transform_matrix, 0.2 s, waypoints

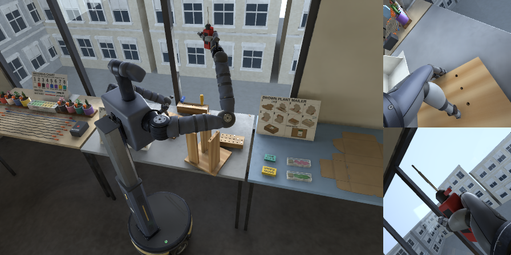R 548 -47 1657, -15 99 7, 95 13 28, 0, tips 24 33 125, 21 47 113, 6 33 95, -8 32 95, -26 44 104. L 473 383 831, 9 -20 -98, 39 -89 22, 96, tips 15 12 123, 21 -105 124, 4 -107 125, -13 -107 121, -28 -105 102. Base. Camera -407 -1061 2225, 46 58 -67, 73 -68 -8
right matrix: -0.267 0.952 -0.153 0.548 -0.113 0.127 0.986 -0.047 0.957 0.280 0.073 1.657; gripper: 0.000; thumb: 0.024 0.033 0.125; index: 0.021 0.047 0.113; middle: 0.006 0.033 0.095; ring: -0.008 0.032 0.095; little: -0.026 0.044 0.104
left matrix: 0.915 0.394 0.086 0.473 0.403 -0.893 -0.200 0.383 -0.002 0.218 -0.976 0.831; gripper: 0.096; thumb: 0.015 0.012 0.123; index: 0.021 -0.105 0.124; middle: 0.004 -0.107 0.125; ring: -0.013 -0.107 0.121; little: -0.028 -0.105 0.102
base: 0.000 0.000 0.000

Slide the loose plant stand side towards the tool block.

right matrix: -0.268 0.951 -0.153 0.547 -0.109 0.128 0.986 -0.048 0.957 0.280 0.069 1.657; thumb: 0.020 0.054 0.119; index: 0.019 0.033 0.104; middle: 0.006 0.026 0.078; ring: -0.006 0.025 0.085; little: -0.017 0.036 0.098
left matrix: 0.914 0.395 0.087 0.483 0.405 -0.892 -0.200 0.357 -0.001 0.219 -0.976 0.831; index: 0.021 -0.107 0.123; middle: 0.004 -0.105 0.125; ring: -0.013 -0.105 0.122
